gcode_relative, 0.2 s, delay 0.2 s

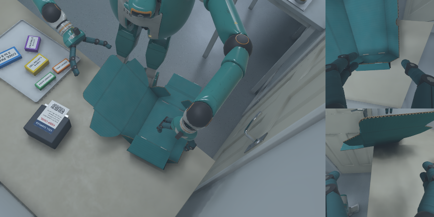R 398 -83 950, 30 87 -39, 95 -32 1, 126, tips 0 -90 135, 12 90 136, -12 90 136. L 604 321 1015, -1 -11 -99, 29 95 -11, 92, tips 0 55 145, 12 -54 146, -12 -54 147. Base. Camera 992 248 1963, -45 0 -89, -34 93 17

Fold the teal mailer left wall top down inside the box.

T2 G91 G1 X-14.6 Y20.4 Z-18.1 A-1.5 B0.2 C1.2 S92.1
